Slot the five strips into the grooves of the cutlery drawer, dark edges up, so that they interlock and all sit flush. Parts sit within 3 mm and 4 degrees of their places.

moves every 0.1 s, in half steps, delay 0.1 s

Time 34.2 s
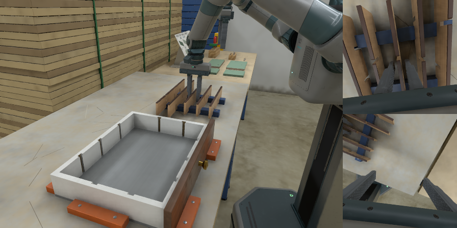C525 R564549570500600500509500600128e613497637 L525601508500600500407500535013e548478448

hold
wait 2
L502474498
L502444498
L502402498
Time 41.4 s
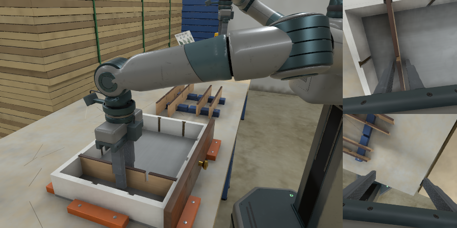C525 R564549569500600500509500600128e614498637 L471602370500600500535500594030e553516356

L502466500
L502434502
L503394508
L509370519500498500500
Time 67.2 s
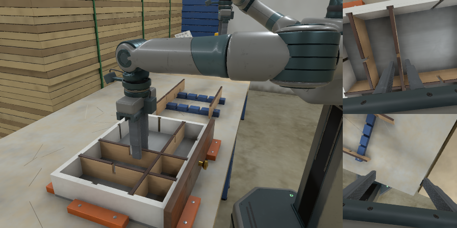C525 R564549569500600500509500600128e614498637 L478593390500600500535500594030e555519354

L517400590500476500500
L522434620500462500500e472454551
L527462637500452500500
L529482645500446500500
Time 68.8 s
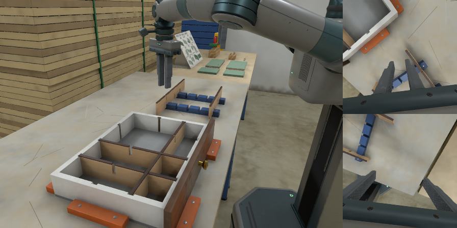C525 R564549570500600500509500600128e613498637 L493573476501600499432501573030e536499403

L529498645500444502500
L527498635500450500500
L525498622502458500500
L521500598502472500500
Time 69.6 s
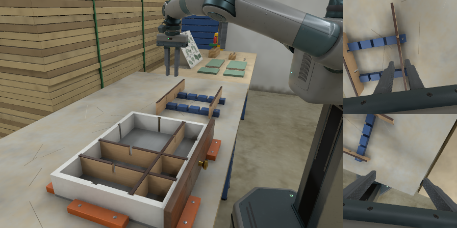C525 R564549570500600500509500600128e613497637 L500573515500600500407500536030e537497439

hold
hold
hold
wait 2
L501498496
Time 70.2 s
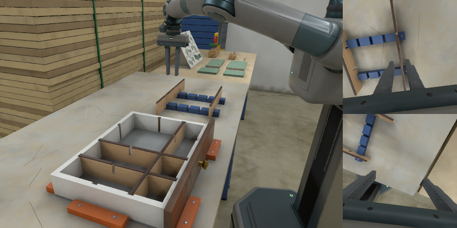C525 R564549570500600500509500600128e613497637 L501573516500600500406500535030e537497440

hold
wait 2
L504518497
L503542495
L503572495
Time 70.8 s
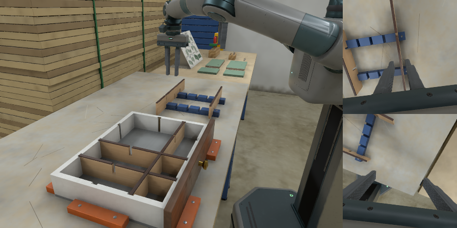C525 R564549570500600500509500600128e613497637 L501574516500600500406500535030e537497439

L501590496502500500500
L502600498
L502596498
L504584497
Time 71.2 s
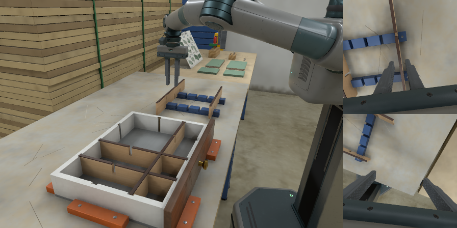C525 R564549570500600500509500600128e613497637 L500589516500600500406500535030e534506439

L504566497
L504544497
L502526498
L502512498
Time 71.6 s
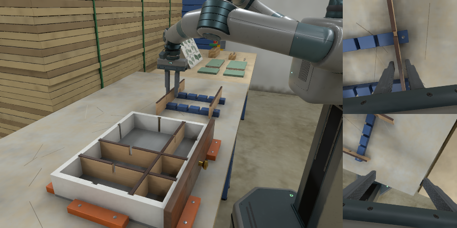C525 R564549570500600500509500600128e613497637 L501600516500600500406500535030e533511439

hold
hold
L502498498500500500470
hold
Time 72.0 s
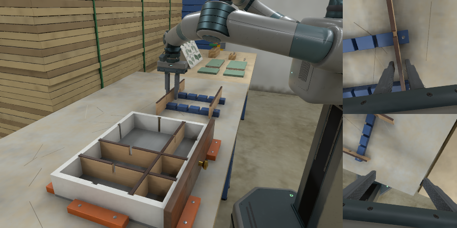C525 R564549570500600500509500600128e613497637 L501602516500600500406500535030e532512439

hold
hold
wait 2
L502474498
L502446498
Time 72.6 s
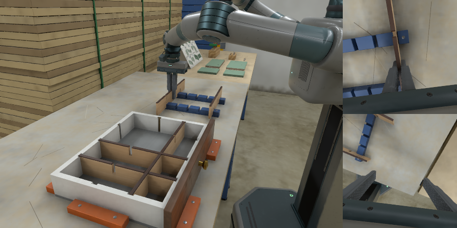C525 R564549570500600500509500600128e613497637 L501602516500600500406500535008e532512439

L502404498
L503374493
L497362472500504500500
L491370445500512500500
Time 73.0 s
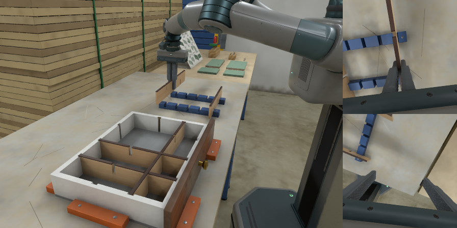C525 R564549570500600500509500600128e613497637 L500584515500600500407500536008e535502437

L483402412500534500500
L477436390500554500500
L476466384500570498500
L477484390500578498500
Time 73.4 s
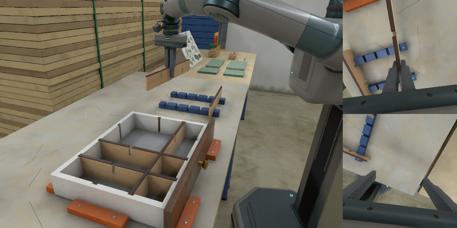C525 R564549570500600500509500600128e613497637 L497571502500600501416499554008e536496427

L480494396500582498500
L479496400500584500500
L479498400500586500500
L479498398500586500500e506516426
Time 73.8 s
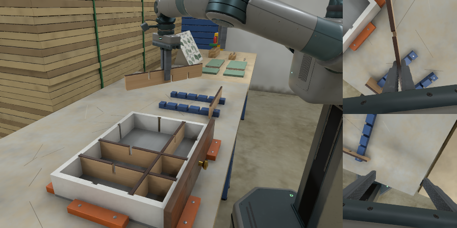C525 R564549570500600500509500600128e614497637 L493570485501600500449500586008e535498412

L481498398500584500500
L481496398500584500500
L479496400500584500500
L479498400500584500500
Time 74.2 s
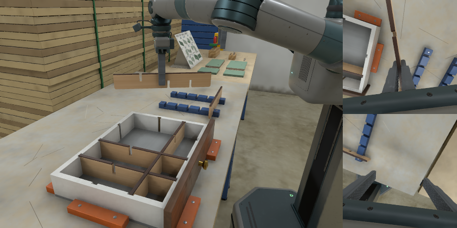C525 R564549570500600500509500600128e614498637 L490570469501600500496500600008e537501399

L479498400500584500500
L479498398500584502500
L481498398500584502500
L481498398500584500500
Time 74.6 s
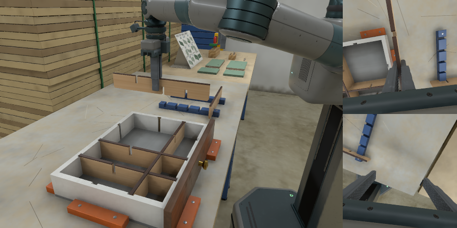C525 R564549570500600500509500600128e614498637 L485570450500600500548500588008e540506384

L479498400498584500500
L479498400498584500500
L479498400500586500500
L481498400500586500500e519512456
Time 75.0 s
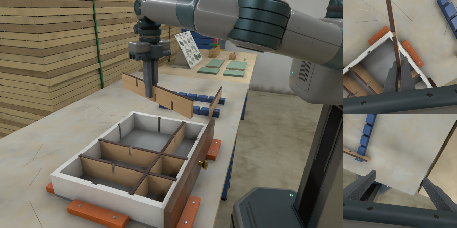C525 R564549570500600500509500600128e614498637 L482570436500600500580500560008e542508377

L481498400500584500500
L481498400498584500500
L479498400500584500500
L479504402500584500500
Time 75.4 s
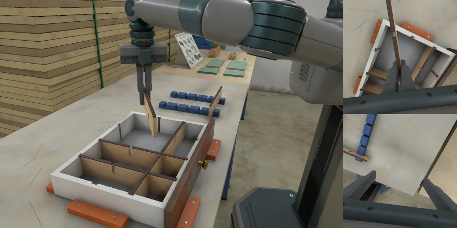C525 R564549570500600500509500600128e614498637 L478570420500600500599500516008e546510369

L479514402500578500500
L482526404498566500500
L485536421498546500500
L490542443498528502500
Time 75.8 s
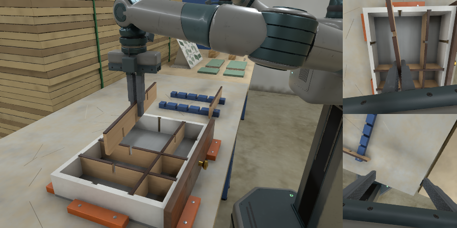C525 R564549570500600500509500600128e614498637 L475573404501600500596499473008e549514363

L495538468
L499528484
L501514496
L502504500500500500500
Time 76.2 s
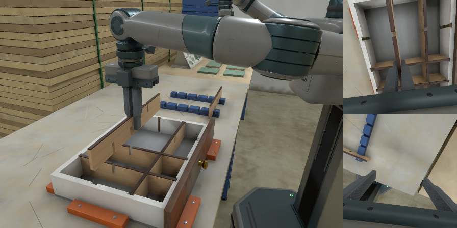C525 R564549570500600500509500600128e614498637 L473579398500600499594500465008e550517360

hold
L502498500
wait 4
L504498501
hold
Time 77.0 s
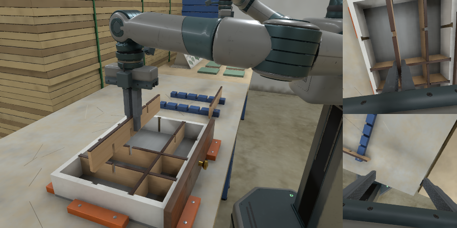C525 R564549570500600500509500600128e614498637 L473580398500600499594500465008e550518360

hold
hold
L502514502
L502530502
L502538502
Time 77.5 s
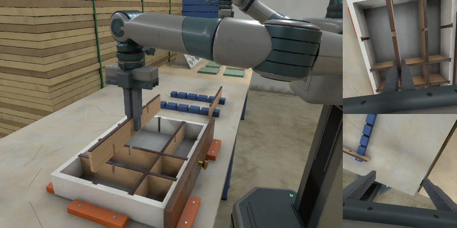C525 R564549570500600500509500600128e614498637 L473581398500600499594500465008e550519360

L502536502
L502530500
L502528500
L502526500
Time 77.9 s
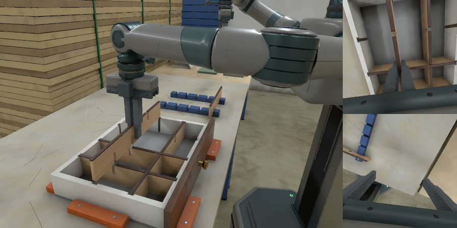C525 R564549570500600500509500600128e614498637 L473587399500600499594500465008e550522360

L502528500e495510505
L502530500e495510505
L502530500
L502532502
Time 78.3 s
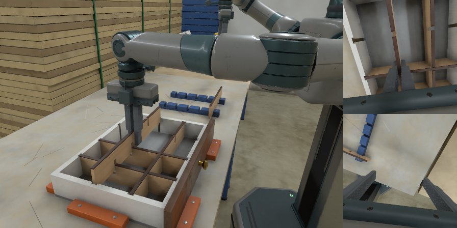C525 R564549570500600500509500600128e614498637 L473592398500600499594500465008e549523360

L502534500
L502534500
L502532500
L502526500
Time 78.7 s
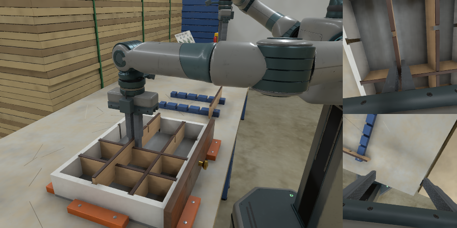C525 R564549570500600500509500600128e614498637 L473598399500600499594500465008e549526360

L502520500
L502510500
hold
hold
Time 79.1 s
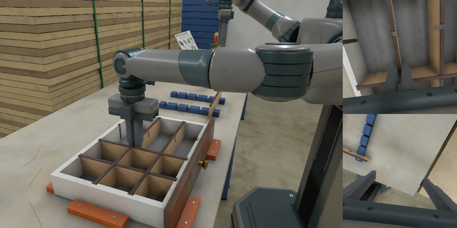C525 R564549570500600500509500600128e614498637 L473602399500600500594500465008e549528360

L502502500500500500522
hold
hold
hold
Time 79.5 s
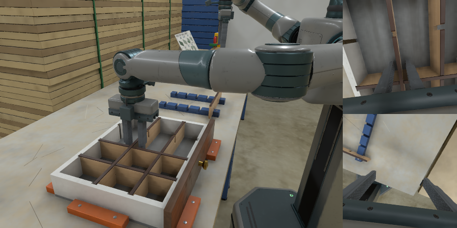C525 R564549570500600500509500600128e614498637 L473602399500600500594500465030e549528360

L504482499
L504454499
L504418501
L505386505
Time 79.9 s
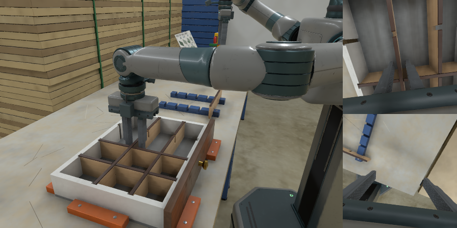C525 R564549570500600500509500600128e614498637 L473596399500600500594500465030e550525359

L518374523
L539380548
L560406577e505448507
L577436596
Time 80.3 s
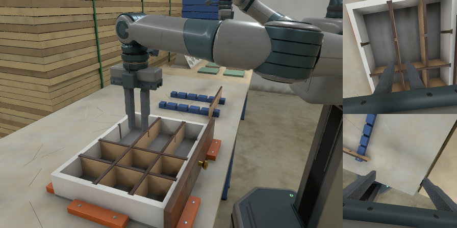C525 R564549570500600500509500600128e614498637 L477579403499600500594500465030e550519360

L588464611
L593484616
L593494618
L594500620
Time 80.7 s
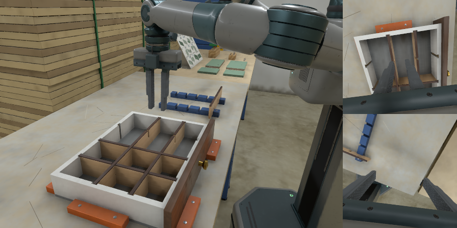C525 R564549570500600500509500600128e614498637 L490573421499600499594500465030e551513361

L594500620e478486538
L595500620e474484547
L595500620e472484551
L595500620e468484562
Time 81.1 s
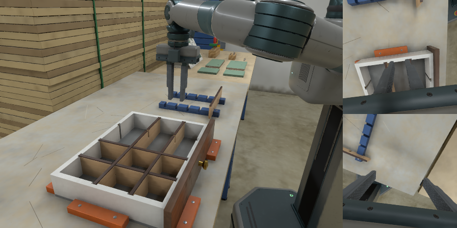C525 R564549570500600500509500600128e613498637 L505573441499600499594500465030e548510366

L594500620e466482573
L594500620e466480577
L594500620
L595500618
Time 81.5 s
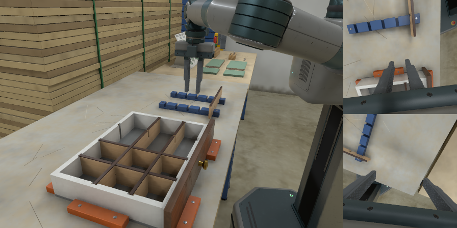C525 R564549570500600500509500600128e613498637 L520573461499600499594500465030e542507377

L595498618
L593498618
L590498612e476482612
L585500605e482482609
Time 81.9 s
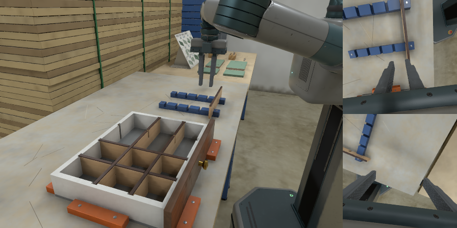C525 R564549570500600500509500600128e613498637 L535573481500600499594500465030e537503394

L574500591e490480593
L561500575e493486580
L546498553
L530498535
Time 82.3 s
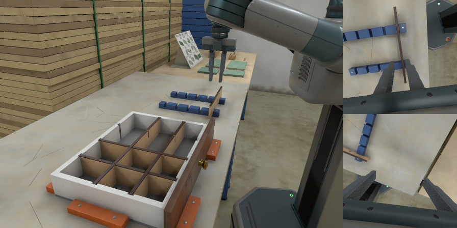C525 R564549570500600500509500600128e613498637 L548573497500600499594500465030e535499414

L518498519502500500500
hold
hold
hold
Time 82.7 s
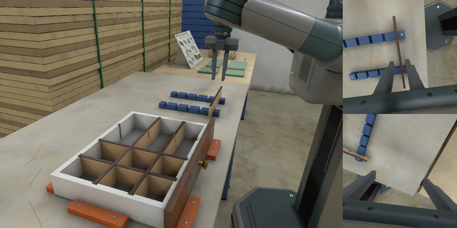C525 R564549570500600500509500600128e613497637 L550573499500600500594500465030e535499416

hold
hold
hold
L501498496
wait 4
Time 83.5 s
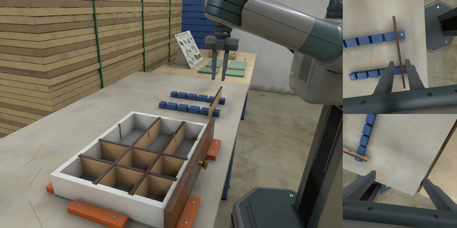C525 R564549570500600500509500600128e613498637 L550573499500600500594500465030e535499416

L502520498
L502544498
L502572498
L504590497
L501598496
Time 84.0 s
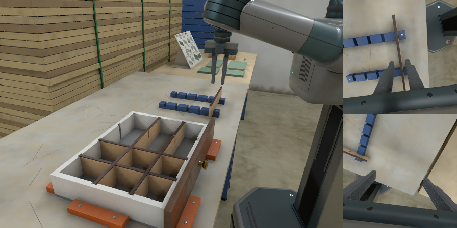C525 R564549570500600500509500600128e613498637 L550579499500600500594500465030e534503417

L504596497
L502584498
L504566497
L502544498
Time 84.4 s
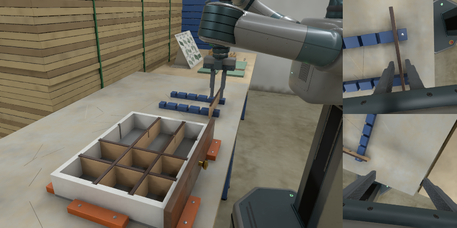C525 R564549570500600500509500600128e613498637 L550597499500600500594500465030e531515418

L502528498
hold
hold
L502500498
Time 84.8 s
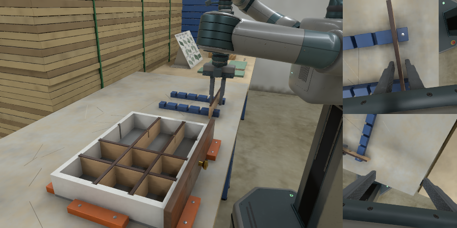C525 R564549570500600500509500600128e613498637 L550601499500600500594500465030e530517418

L502498498500500500470
hold
L502498498
hold
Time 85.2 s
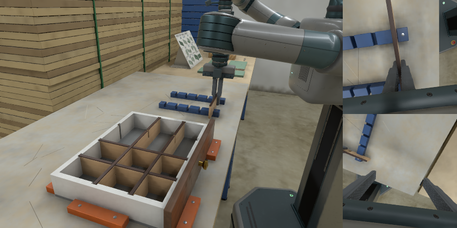C525 R564549570500600500509500600128e613498637 L550602499500600500594500465008e530517418

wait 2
L502474498e504478497
L502446498
L502406498
L501378496
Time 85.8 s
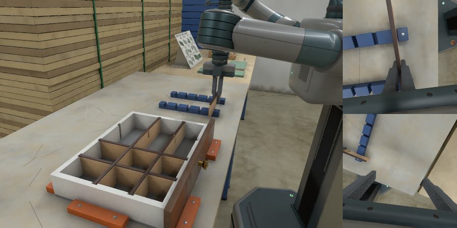C525 R564549570500600500509500600128e613498637 L549599499500600500594500465008e531515418

L488366478500498500500
L472372456500492500500
L449402426500478500500
L433434402500462500500e525470394
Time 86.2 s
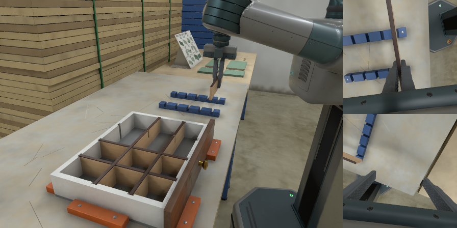C525 R564549570500600500509500600128e613498637 L548579497500600500594500466008e534503413

L420466386500446500500e527486384
L414484379500436500500e529496385
L414494377500430500500
L414496377498428500500
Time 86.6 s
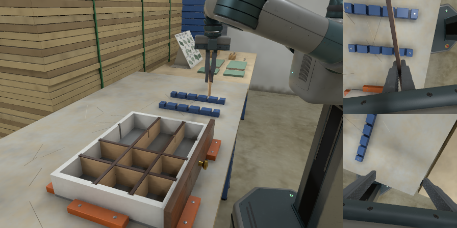C525 R564549570500600500509500600128e613497637 L535570480500600500600500492008e538499395

L414498377498428500500
L412498375498428500500
L412498375498428502500
L414498375498428502500e535510429
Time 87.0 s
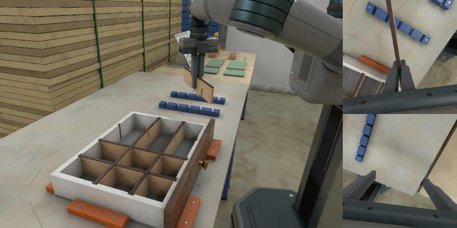C525 R564549570500600500509500600128e614498637 L519570457501600500593499538008e545502374

L414498377498428502500e532508440
L414498377498428502500e530508448
L412500377498428502500e523514457
L414504379498430500500e520514464
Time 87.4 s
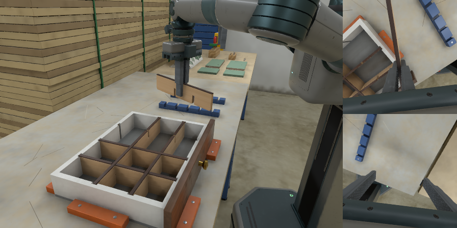C525 R564549570500600500509500600128e614498637 L506570440501600500573500568008e550503367

L420514388500438500500e512518474
L430526400498448502500
L446538424498464502500
L465544449498480502500
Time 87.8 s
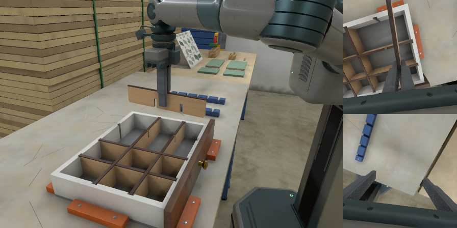C525 R564549570500600500509500600128e614497637 L491573419501600500541500591008e553507360

L481540473
L492528489
L499514496
hold
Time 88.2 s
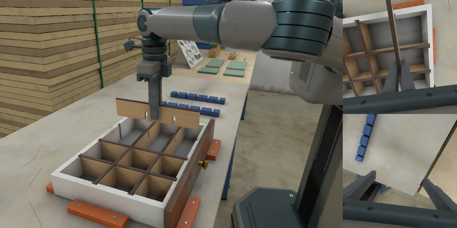C525 R564549570500600500509500600128e614497637 L487580414500600500535500594008e552510359

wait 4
L502498502
hold
hold
hold
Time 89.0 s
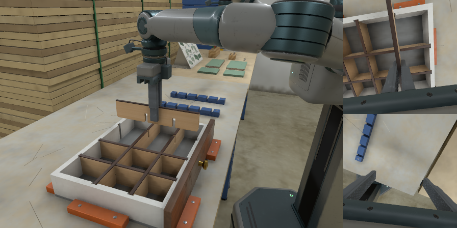C525 R564549570500600500509500600128e614497637 L487580414500600500535500594008e552510359

L502514502
L504530501
L504538501
L502536500
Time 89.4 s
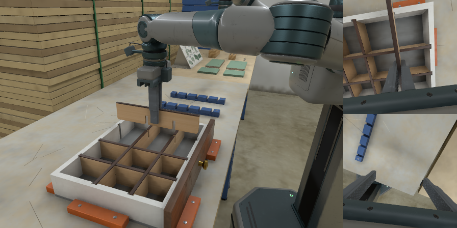C525 R564549570500600500509500600128e614497637 L487583415500600500535500594008e552511359

L502530500
L502528500
L502528500
L504528499
